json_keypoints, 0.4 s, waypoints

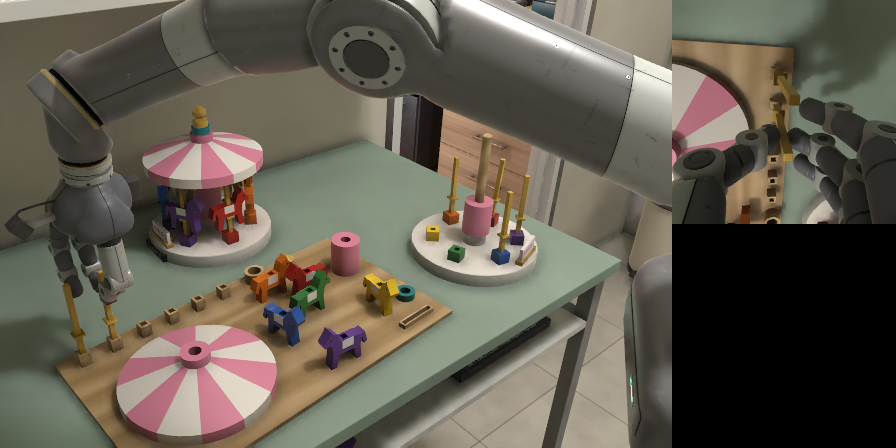R 815 1 123, 13 -6 -99, 88 -45 14, 4, tips 0 -15 176, 30 22 178, 0 12 176, -30 22 178. Base. Camera 273 569 635, 29 -82 -50, -94 -34 1
{"arm": {"points": [800.2, 8.0, 242.2, 804.9, 5.8, 121.7, 825.8, -4.8, 125.0], "thumb": [0.0, -14.9, 175.8], "index": [30.3, 22.3, 178.4], "middle": [0.0, 12.0, 176.4], "ring": [-30.3, 21.9, 178.3]}, "base": [0.0, 0.0, 0.000]}

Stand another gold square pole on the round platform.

{"arm": {"points": [800.3, 8.1, 252.4, 806.7, 5.1, 132.2, 824.3, -3.9, 135.1], "thumb": [0.0, -7.9, 173.2], "index": [30.3, 23.1, 178.4], "middle": [0.0, 5.0, 173.6], "ring": [-30.3, 22.6, 178.4]}}
